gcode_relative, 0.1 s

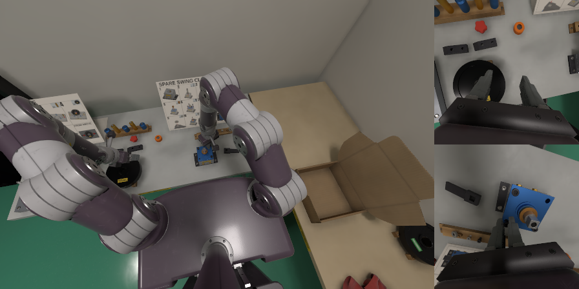R 414 -54 95, 1 0 -100, -41 91 0, 12. L 397 338 165, 36 -14 -92, -35 -94 0, 60. Base. Camera 5 -11 898, 45 -9 -89, -20 -98 0

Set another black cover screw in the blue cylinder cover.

T1 G91 G1 X0.0 Y-0.1 Z0.0 A0.4 B-0.1 C-4.1 S0.0
